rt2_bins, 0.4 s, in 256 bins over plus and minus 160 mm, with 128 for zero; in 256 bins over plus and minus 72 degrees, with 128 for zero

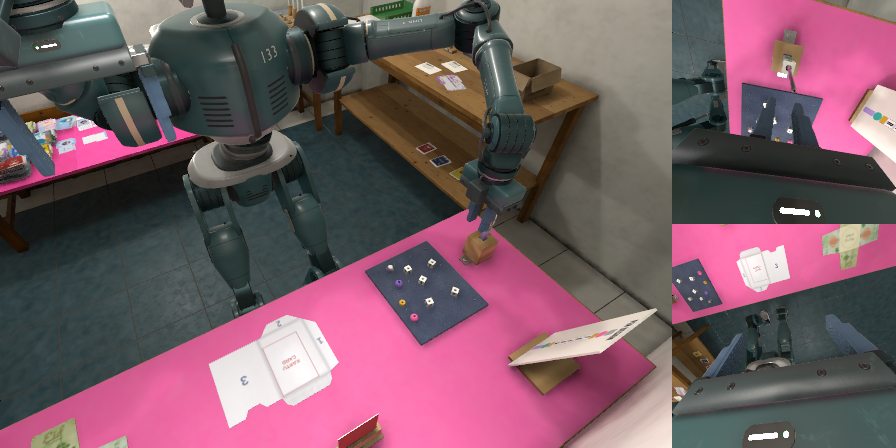R 416 -221 487, 0 0 -100, 0 -100 0, 110. L 489 334 151, 0 1 -100, 100 -1 0, 24. Base. Camera 817 -159 702, -61 31 -73, 47 88 -3

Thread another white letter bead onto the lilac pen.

0 128 128 128 128 128 128 0 142 90 107 128 128 120 200 128 128 128
